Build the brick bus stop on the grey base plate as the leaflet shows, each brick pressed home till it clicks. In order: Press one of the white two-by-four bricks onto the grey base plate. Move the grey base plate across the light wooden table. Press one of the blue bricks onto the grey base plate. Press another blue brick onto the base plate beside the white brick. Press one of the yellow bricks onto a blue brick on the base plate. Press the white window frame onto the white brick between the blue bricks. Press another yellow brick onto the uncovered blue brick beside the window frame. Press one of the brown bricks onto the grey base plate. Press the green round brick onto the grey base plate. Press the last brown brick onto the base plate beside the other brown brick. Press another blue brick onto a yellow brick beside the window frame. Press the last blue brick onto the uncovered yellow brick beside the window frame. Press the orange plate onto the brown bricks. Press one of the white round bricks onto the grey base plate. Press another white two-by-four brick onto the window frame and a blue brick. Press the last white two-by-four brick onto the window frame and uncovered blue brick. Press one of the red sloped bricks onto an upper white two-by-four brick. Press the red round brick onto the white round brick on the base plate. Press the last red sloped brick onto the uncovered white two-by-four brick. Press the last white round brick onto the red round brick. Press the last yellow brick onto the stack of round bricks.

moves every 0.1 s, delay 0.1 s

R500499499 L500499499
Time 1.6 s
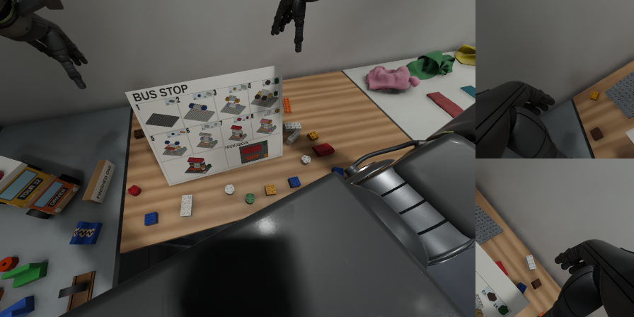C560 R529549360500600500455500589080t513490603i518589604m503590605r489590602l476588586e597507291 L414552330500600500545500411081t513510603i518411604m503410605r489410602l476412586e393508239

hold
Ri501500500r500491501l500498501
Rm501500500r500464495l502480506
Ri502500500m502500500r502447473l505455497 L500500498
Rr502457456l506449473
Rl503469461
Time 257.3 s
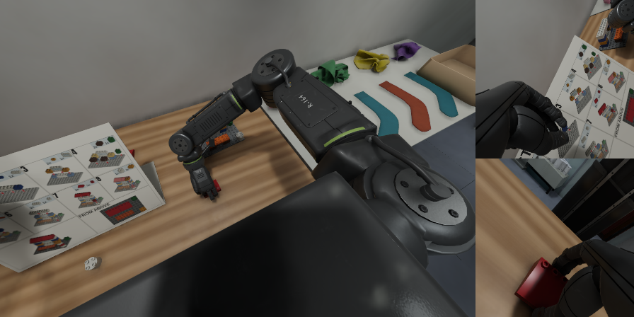C560 R474639295500600500546500411044t513510605i520566605m505566605r492534553l482533548e522558331 L377562260500600500487500401003t513469605i520453606m505453606r492466556l482467551e383553173

R501494502500501500500r500500498l500500498
R501485504500502500500
R501478507500508500500
R501477510500515500500r500501498l501501498 L502499499
R502480512500522500500e522489506
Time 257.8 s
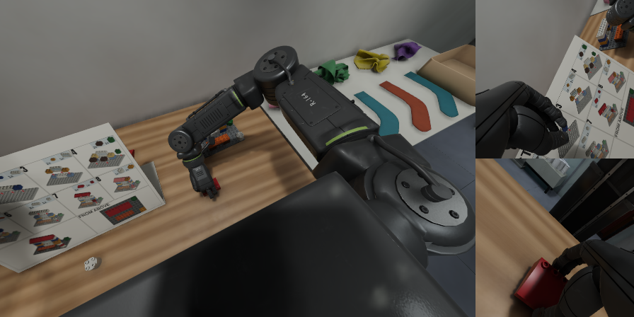C560 R474636296500600500544500410043t512510605i520565605m505566605r492534550l482533545e524556331 L377562260500600500487500401003t513469605i520453606m505453606r492466556l482467551e383553173

R501482514500526500500e526488506
R501484516500528500500e527488506
R501484517500529500500r500501499l499501499e528490505
R501485517500529501500e529492504
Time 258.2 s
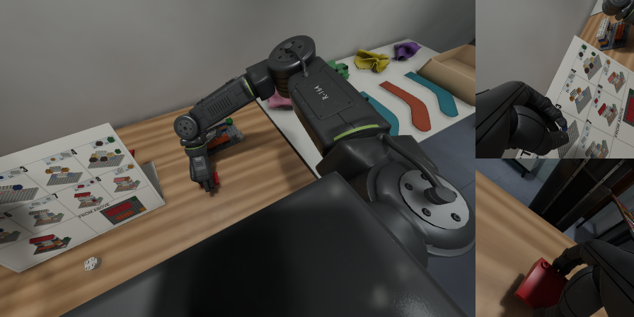C560 R474630300501600500523500403043t512510605i520565605m505566605r492535549l483534544e531552333 L377562260500600500487500401003t513469605i520453606m505453606r492466556l482467551e383553173

R501485517500529501500e528491503 Le499497500
R501486518500529501500e528492502
R501487518500529500500e526490501 Le500501501
R500487519500529500500e524490500
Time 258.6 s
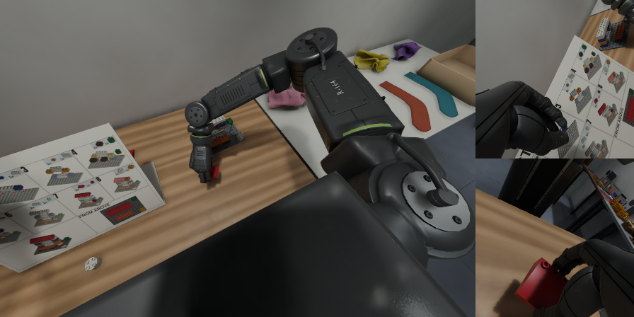C560 R474625306500600500488500401043t512510605i520565605m505566605r492535548l481535543e540549334 L377563260500600500487500401003t513469605i520453606m505453606r492466556l482467551e383553173

R500488519500529500500e523489499
R499487519500529500500e521490499
R499487519500529501500e521489498
R499488520500529501500e518489498
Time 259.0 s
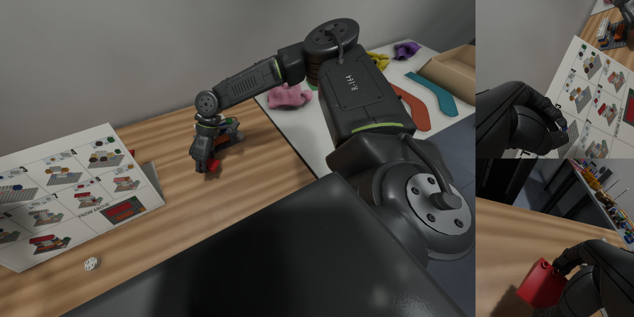C560 R474621312501600500457500410043t512510605i520565605m505566605r492535548l481535543e548546334 L377563260500600500487500401003t513469605i520453606m505453606r492466556l482467551e383553173

R499489519500529501500e517488497
R498489520500529500500e514487497
R498489520500529500500e513484496
R497489520500529500500e511487497
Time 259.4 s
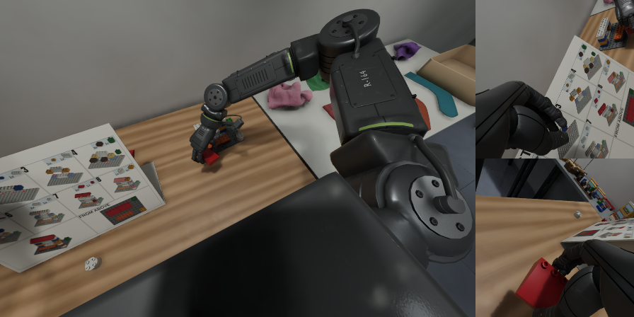C560 R473618318500600500431500428043t512510605i520565605m505566605r492535548l481535543e553542333 L377563260500600500487500401003t513469605i520453606m505453606r492466556l482467551e383553173

R497490520500529501500e510490497
R497490520500529501500e507489497
R497491520500529501500e506486496
R496491520500529500500e503488497
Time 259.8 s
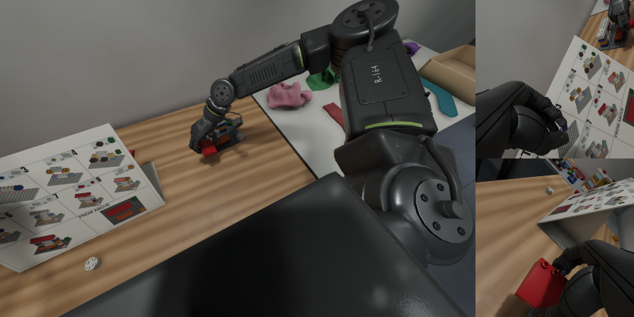C560 R472615324500600500414500450043t512510605i520565605m505566605r492535548l481535543e557538332 L377563260500600500487500401003t513469605i520453606m505453606r492466556l482467551e383553173

R496491520500529500500e502489497
R496491520500529500500e502488497
R496491520500529501500e499491498
R495491519500529501500e499492498
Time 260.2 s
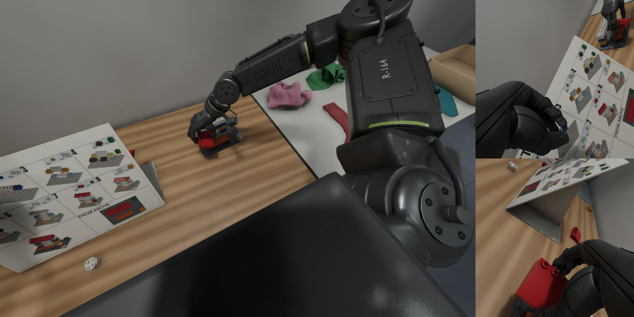C560 R470612332501600500401500483043t512510605i520565605m505566605r492535548l481535543e558534331 L377562260500600500487500401003t513469605i520453606m505453606r492466556l482467551e383553173

R495491520500529501500e501500500
R495491520500530500500e504507501
R496491521501530500500e502510502
R496491521501530500500e498507502
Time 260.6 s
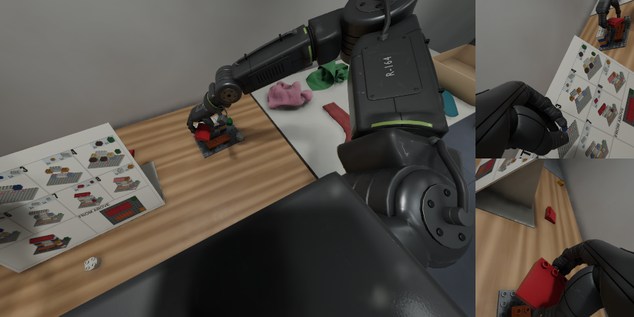C560 R468610338500600499401500514043t512510605i520565605m505566605r492535548l481535543e558533331 L377562260500600500487500401003t513469605i520453606m505453606r492466556l482467551e383553173

R496492521501530501500
R495493521501530501500
R495495522500530501500
R495499521500530501500
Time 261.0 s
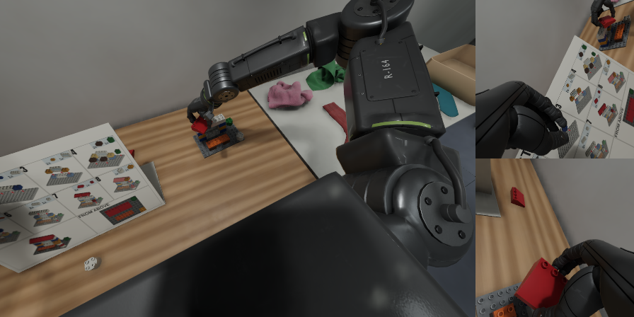C560 R467607345500600500411500545043t512510605i520565605m505566605r492535548l481535543e557535331 L377562260500600500487500401003t513469605i520453606m505453606r492466556l482467551e383553173

R496504520500530500500
R497509516501529500500e479507504
R498514512501528500500e478509504
R499516507501524500500e480509503
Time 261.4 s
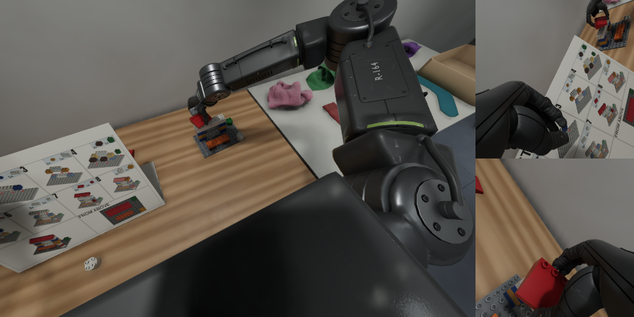C560 R465608351500600499430501571043t512510605i520565605m505566605r492535548l481535543e553537332 L377562260500600500487500401003t513469605i520453606m505453606r492466556l482467551e383553173

R500518503501518500500e485512503
R501515501500512501500e490510502
R501510499
hold
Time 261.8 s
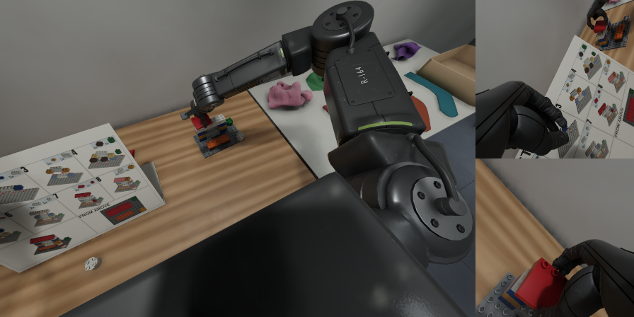C560 R464613353500600500446500584043t512510605i520565605m505566605r492535548l481535543e547540333 L377563260500600500487500401003t513469605i520453606m505453606r492466556l482467551e383553173

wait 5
R502500500
hold
hold
R502502501501502499500
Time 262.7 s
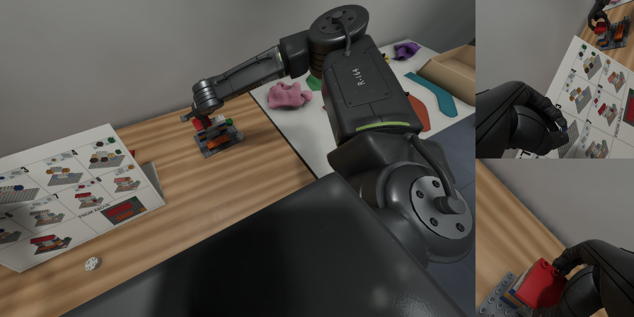C560 R465615353499600500450500586043t512510605i520565605m505566605r492535548l481535543e547541334 L377563260500600500487500401003t513469605i520453606m505453606r492466556l482467551e383553173

R501504502
R501505501500502499500
R501505501
R501504500500501500500
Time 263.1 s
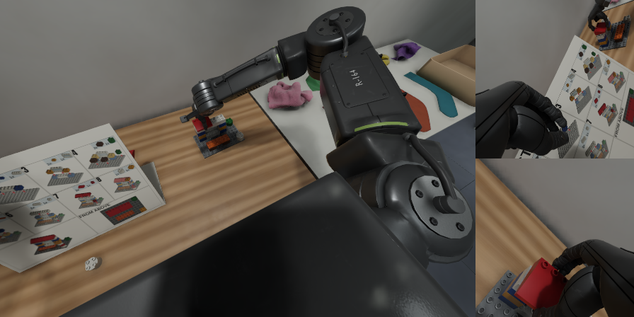C560 R465616354500600500451500587043t512510605i520565605m505566605r492535548l481535543e546542334 L377563260500600500487500401003t513469605i520453606m505453606r492466556l482467551e383553173

R501503500
R501503499
R501504499
hold
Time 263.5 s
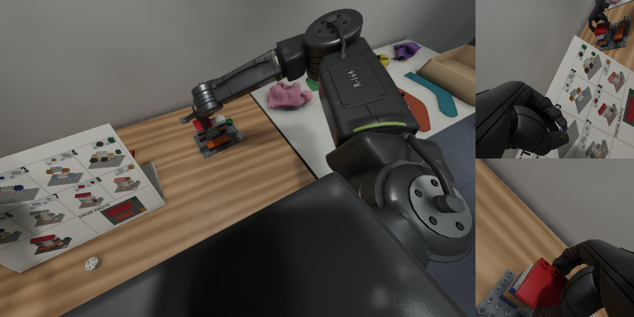C560 R465618354500600500452500588043t512510605i520565605m505566605r492535548l481535543e546543334 L377563260500600500487500401003t513469605i520453606m505453606r492466556l482467551e383553173

hold
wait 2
R502498499
R502493499
hold
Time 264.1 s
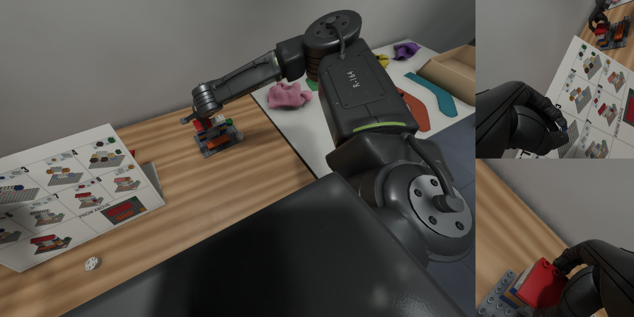C560 R464618354500600500452500588043t512510605i519565605m505566605r492535548l481535543e545543334 L377563260500600500487500401003t513469605i520453606m505453606r492466556l482467551e383553173

R501494500
hold
hold
hold
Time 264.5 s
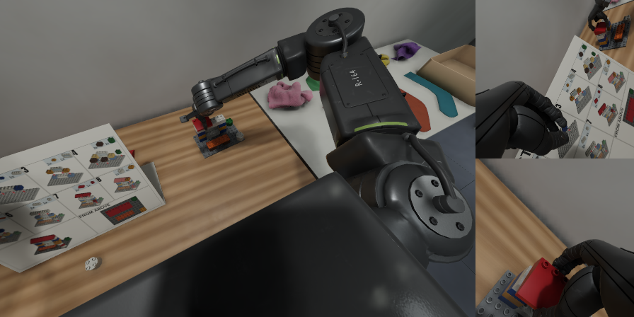C560 R465616354501600500452500588043t512510605i519565605m506566605r492535548l481535543e546542334 L377563260500600500487500401003t513469605i520453606m505453606r492466556l482467551e383553173

R501499499t502512499i500494500r500501499
hold
R501500499
R501502499
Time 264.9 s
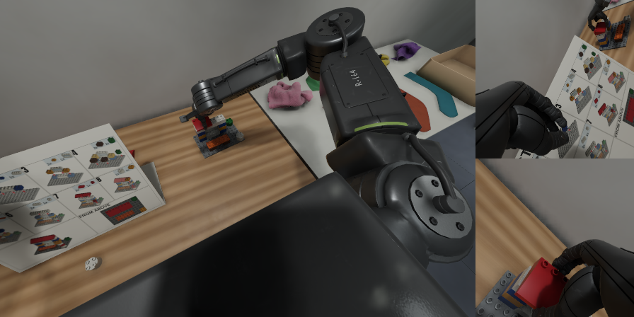C560 R465616354501600500452500588043t513510605i520565606m506566605r492536547l481535543e546542334 L377563260500600500487500401003t513469605i520453606m505453606r492466556l482467551e383553173

R501503499501500501500
R501504499
R501504499
hold
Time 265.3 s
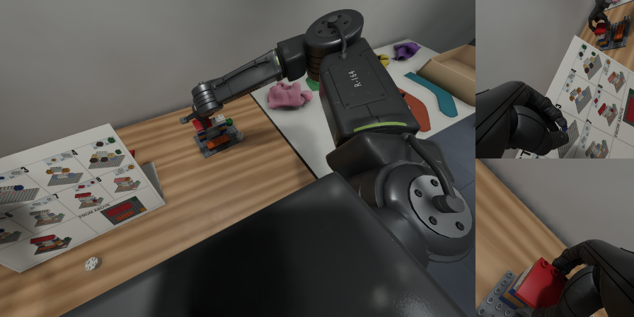C560 R464617353500600501452499588043t513510605i520565606m506566605r492536547l481535543e546543334 L377563260500600500487500401003t513469605i520453606m505453606r492466556l482467551e383553173

R501504500
R501504500
hold
R502503499
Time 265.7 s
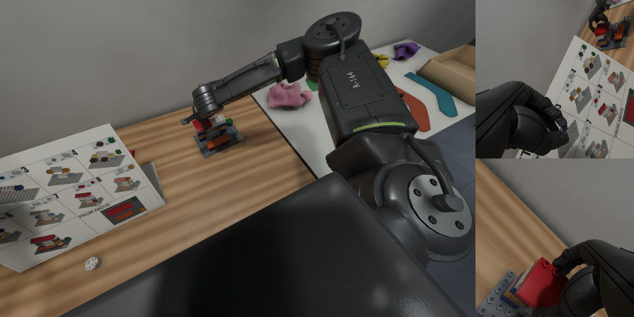C560 R464618354500600501452499588043t513510605i520565606m506566605r492536547l481535543e546544334 L377563260500600500487500401003t513469605i520453606m505453606r492466556l482467551e383553173

hold
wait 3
R501500500t500506500i500497500m500497500
Rt500499500i500499500m500499500
R501499500i500501500m500501500
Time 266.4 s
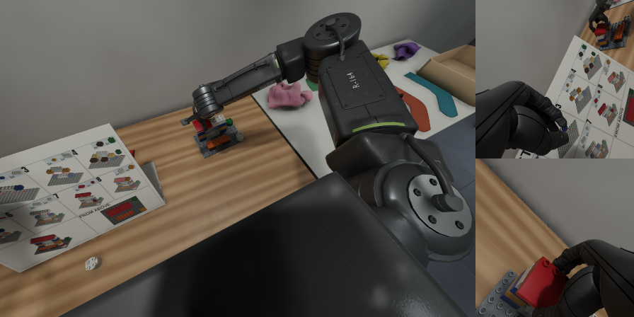C560 R464619354500600501452499588043t513510605i520565606m506566605r492536547l481535543e546544334 L377563260500600500487500401003t513469605i520453606m505453606r492466556l482467551e383553173

R502498499t500499500i500502500m500502500
R502491499499500500500t500499500i500503500m500503500e500492499
R501482499t500498500i500503500m500503500
R501477500t500497500i500506500m500505500r500499503l501498502
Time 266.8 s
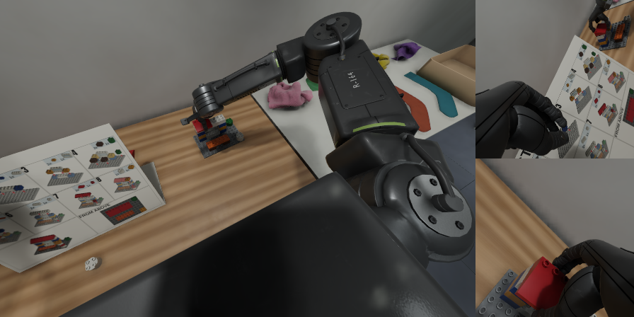C560 R465618353500600501452499588048t513507605i520568606m506568605r492536547l481535543e546543334 L377563260500600500487500401003t513469605i520453606m505453606r492466556l482467551e383553173

R502476499t500498500l500499502
R507483493r500498506l501499505
R512490487r500500503l500500503
R515497483r500500503
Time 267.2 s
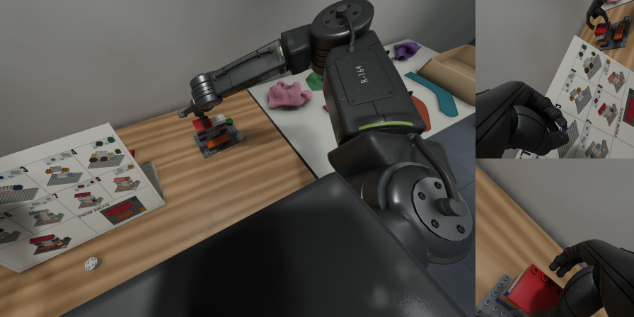C560 R465612353500600500452500588055t513505605i520573606m506572605r492535550l482534545e548539333 L377563260500600500487500401003t513469605i520453606m505453606r492466556l482467551e383553173

R516500483t500501500r500500502l500500501
R512504487l500500501e506499499
R507509492l500500501
R503513497r500500501l501499502
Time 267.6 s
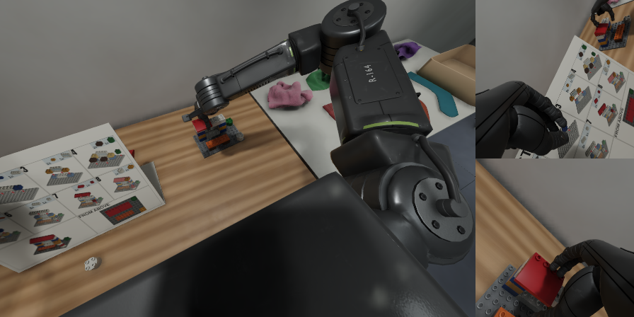C560 R469611348500600500452500588055t513505605i520573606m506573605r492535554l482534548e551538333 L377563260500600500487500401003t513469605i520453606m505453606r492466556l482467551e383553173

R502516498r500499501
R501516499l500500501
R502518499l500500501
R502518500i500498500
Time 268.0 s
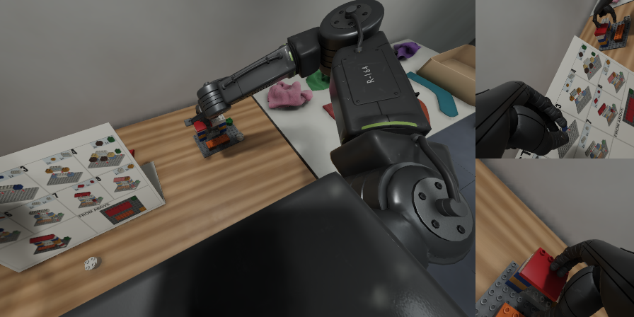C560 R469613348499600501452498588055t513506605i520575605m506573605r492534555l482533550e551540334 L377562260500600500487500401003t513469605i520453606m505453606r492466556l482467551e383553174

R502513501498500498500
R502504501
R502493501
R502484501i500497501
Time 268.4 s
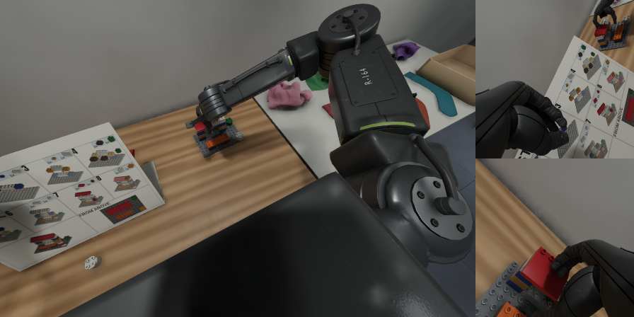C560 R469614348498600503452496588055t513506605i520574605m506573605r492534555l482533550e551541335 L377562261500600500487500401003t513469605i520453606m505453606r492466556l482467551e382553174

R501477500e501482497
R502479498i500499500e502486498
Ri500501500e499489498 L502498497501500500500
R501494499
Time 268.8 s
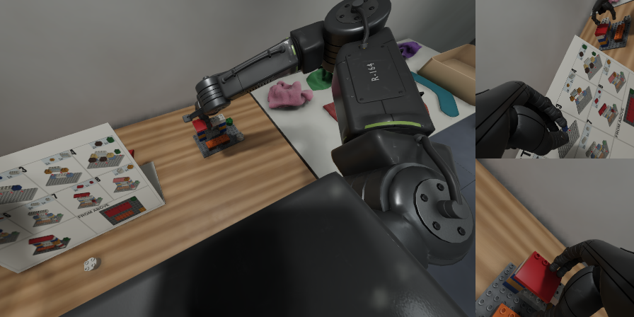C560 R470609347500600500452500588054t513506605i520572606m506573605r492534555l482533550e552537332 L377562260500600500487499401003t513469605i520453606m505453606r492466556l482467551e383553173

hold
hold
hold
R513497498500497500500 L495506495500498500500t500502500i500498500m500497500
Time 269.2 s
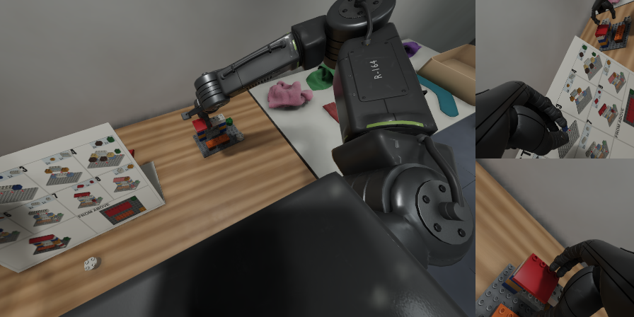C560 R470607347500600500452500588054t513506605i520573606m506573605r492534555l482533550e552535332 L377562260500600500487500401003t513469605i520453606m505453606r492466556l482467551e383553173

R525495497500494500500 L488514490500496500500t500508500i500492500m500492500e506501489
R542492496500490500500 L477525484500493500500t500513500i500487500m500487500e512501479
R555490495500487500500 L470532479500490500500t500517500i500484500m500484500e516498474
R565489494500484500500 L463538475500488500500t500514500i500487500m500487500
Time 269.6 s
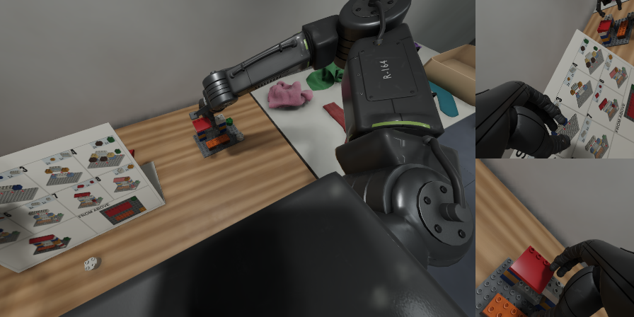C560 R476606347500600500447500585054t513506605i520573606m506573605r492534555l482533550e559535331 L374566258501600500491500400017t513475605i520445606m505445606r492466556l482467551e385554170

R570487493500482500500e587516464 L459542472500487501500t500508500
R573487493499481500500 L456545470499486501500
R573487492499481500500 L455546470499486501500
R574486492500481500500 L455546470500486501500
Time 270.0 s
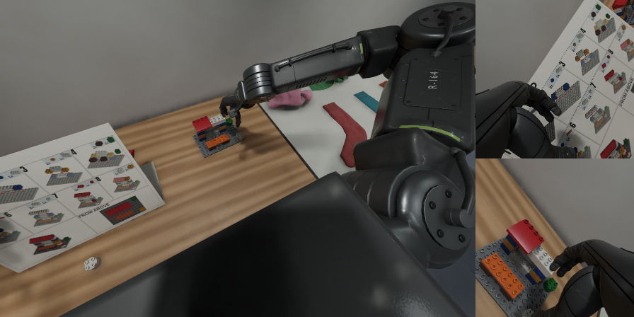C560 R496603346500600500433500574054t513506605i520573606m506573605r492534555l482533550e585538322 L361579250501600500504500400043t513488605i520433606m505433606r492466556l482467551e390554162

R573486492500481500500 L455546470500486501500
R574487492500481500500 L455546470500486501500
R573487492499481500500 L454546470500486501500e501504499
R570488493499482500500e532535439 L454547470500486501500e498504502
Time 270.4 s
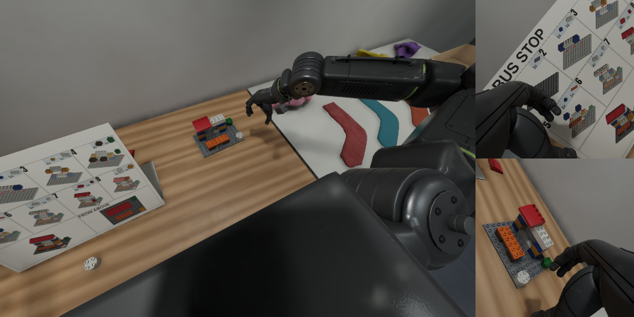C560 R516599344500600501421500561054t513506605i520573606m506573605r492534555l482533550e607549302 L348592242501600500517500401044t513489605i520433606m505432606r492466556l482467551e393555159

R565488493499483500500 L454547470500486501500e495505506
R555490494500486500500 L454547470499486501500e493505509
R543492495500490500500 L455547471499486501500
R528495497 L459546474499487501500
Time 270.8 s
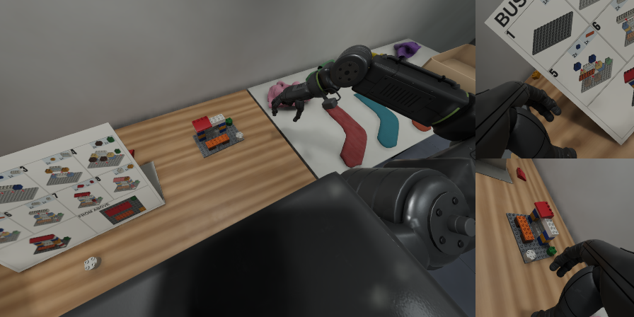C560 R539595342500600500410500544054t513506605i520573606m506573605r492534555l482533550e616559284 L332608232501600501534500406044t513489605i520433606m505432606r492466556l482467551e392556160

L464544477500488501500
L473538483500490501500
L483531489
L491520494
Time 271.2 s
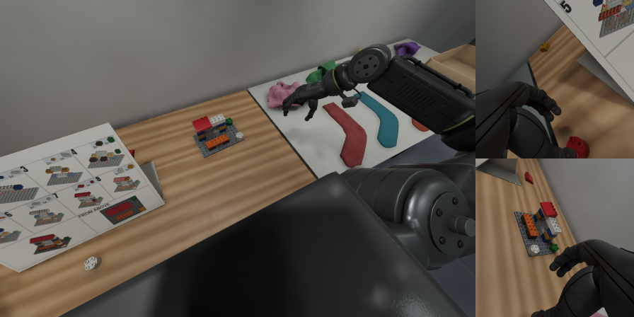C560 R546594341500600500408500539054t513506605i520573606m506573605r492534555l482533550e617562279 L320623224501600500546500411044t513489605i520433606m505432606r492466556l482467551e388557165

hold
L499503499500499501500
hold
hold
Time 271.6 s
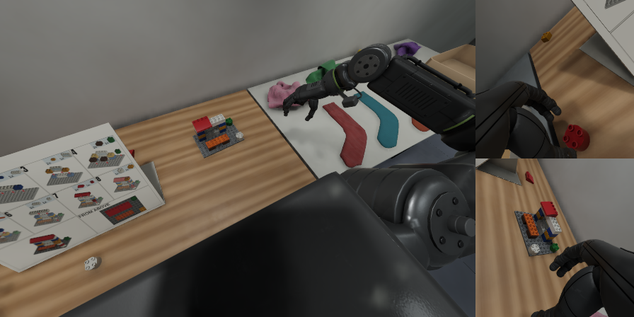C560 R546594341500600500408500539054t513506605i520573605m506573605r492534555l482533550e617561279 L317628223500600500548500412044t513489605i520433606m505432606r492466556l482467551e387557167

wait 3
L501500501
hold
hold
L500499500
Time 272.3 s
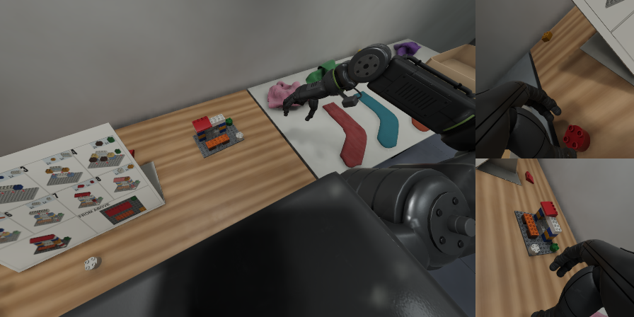C560 R546594341500600500408500539054t513506605i520573605m506573605r492534555l482533550e617561279 L317628223500600500549500413044t513489605i520433606m505432606r492466556l482467551e386557167

hold
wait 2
L501509500
L502518500
L502524499
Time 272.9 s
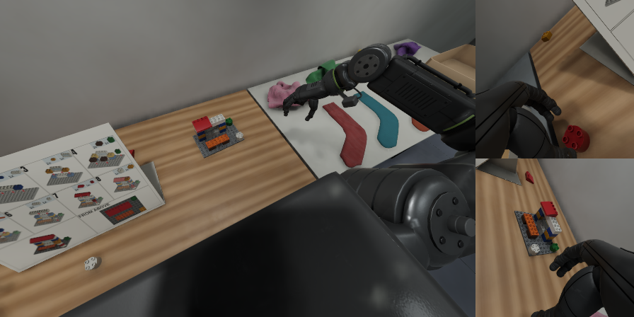C560 R546594341500600500408500539054t513506605i520573605m506573605r492534555l482533550e617561279 L317629223500600500549500413044t513489605i520433606m505432606r492466556l482467551e386557168

L501524499e492496512
L501517499
hold
hold
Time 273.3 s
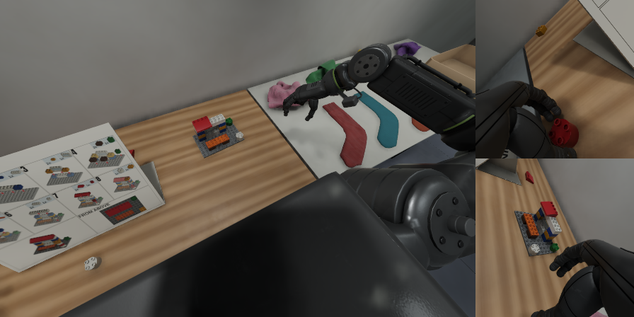C560 R546594341500600500408500539054t513506605i520573605m506573605r492534555l482533550e617561279 L318636223500600500549500413044t513489605i520433606m505432606r492466556l482467551e384557171

hold
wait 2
Lt500493500i500506500m500506500
Lt500488500i500511500m500512500
Lt500487500i500512500m500513500
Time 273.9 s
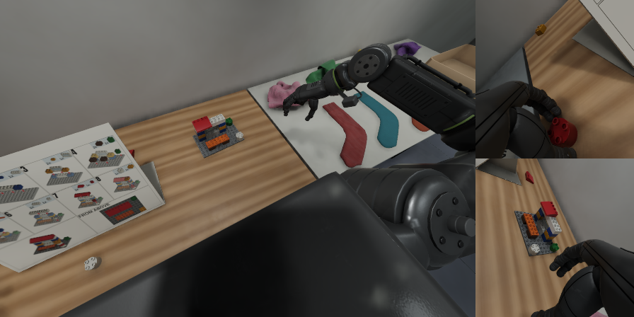C560 R546594341500600500408500539054t513506605i520573606m506573605r492534555l482533550e617561279 L318637223500600500549500413041t513487605i520434606m505434606r492466556l482467551e384556172

Lt500496499i500503499m500502499l501500499
Lt501489497i499504498m500504497r500500498l501500498
Lt502480494i499507498m500507496
L501495498t502479494i499509498m500509497r500500497l501500498
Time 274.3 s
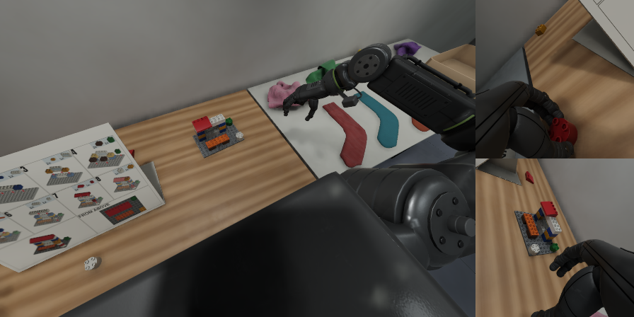C560 R546594341500600500408500539054t513506605i520573605m506573605r492534555l482533550e617561279 L318637223500600500549500413027t513480605i520441605m505441605r492466555l482467550e384556172

L502486496i499510498m500510497l501500498
L506475490i499511497m500511497r500500498
L511465480t501481494r500500498l500500498
R501499499 L515461471r500500498l500500498
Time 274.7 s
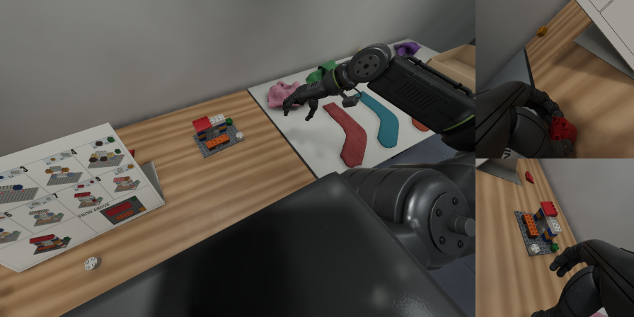C560 R546594341500600500408500539054t513506605i520573605m506573605r492534555l482533550e617561279 L318633222500600500549500413025t513479604i520441605m506441605r492466552l483467547e385556169

L517460464
L517465465t501480494r500500498l500500498
L515471471
L511480479
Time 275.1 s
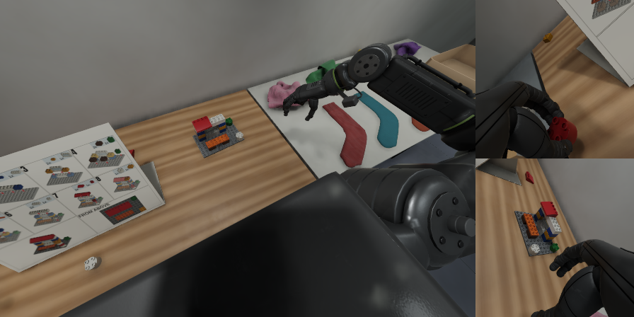C560 R546594341500600500408500539054t513506605i520573605m506573605r492534555l482533550e617561280 L323622213500600500549501413025t513479604i521442605m506441605r492467550l482467545e394555158

L506488488t502480494r500499498l500499499
hold
L501498498
hold
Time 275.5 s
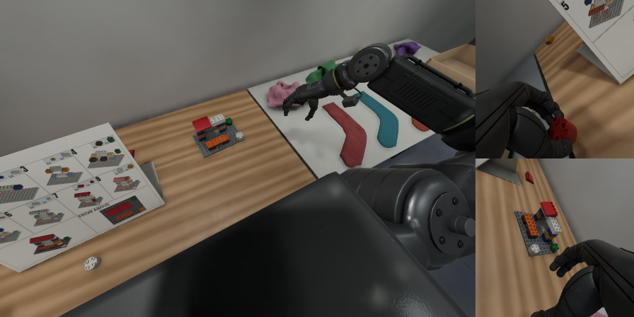C560 R546594341500600500408500539054t513506605i520573605m506573605r492534555l482533550e617561280 L325617208500600500549501413025t513479604i521442605m506441605r492466548l482466544e398554154

hold
R501498500 L501498500r500499499l500499499
R501493500e500493500 L501492500e500495500
R501484500e500485500 L501483500e500486500
R500474500e500477501 L500474500e500478500
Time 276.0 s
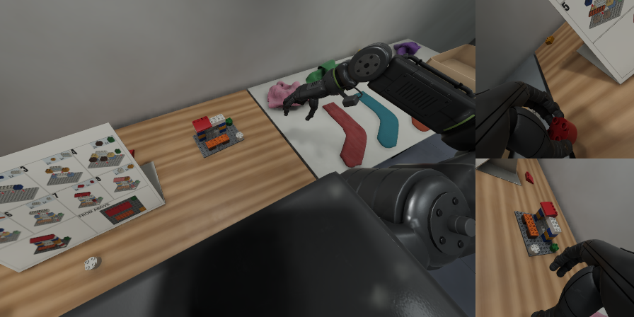C560 R546593341500600500408500539054t513506605i520573605m506573605r492534555l482533550e617561280 L326616208500600500549500413025t513479604i521442605m506441605r492465547l482465543e398554153

R500470499e500474501 L500470500e500475500
R500470499e500474501 L501470500e500475500
R501473499e500475500 L501473500e500475500
R501475500e500475500 L501474499t503480493r499499500e500475500
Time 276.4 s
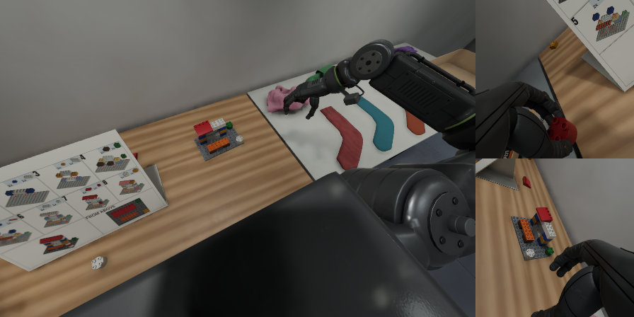C560 R546592341500600500408500539054t513506605i520573605m506573605r492534555l482533550e617560280 L325615208500600500549500413025t513479604i521442605m506441605r492465547l482465543e398553153

R501474500e500475500 L500473499e500474500
R501475500e500475500 L500474499e500475500
R501475500e500475500 L500475500e499475501
R501475500e500475500 L501475500e499475501
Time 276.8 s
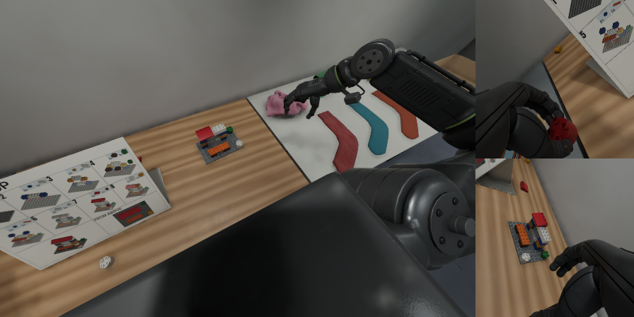C560 R546592341500600500408500539054t513506605i520573605m506573605r492534555l482533550e617561280 L325615207500600500549500413025t514479604i521442605m506441605r491464547l482465543e399553153

R500478500e500475499 L501478500e499475501
R500485499e500479499 L501484500e499480501
hold
hold
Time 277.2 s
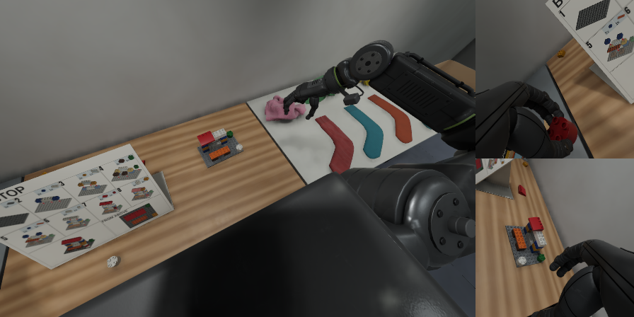C560 R546593341500600500408500539054t513506605i520573605m506573605r492534555l482533550e617562280 L325616208500600500549500413025t514479604i521442605m506441605r491464547l482465543e398554153

hold
hold
R501499500 B500501498
B501504491
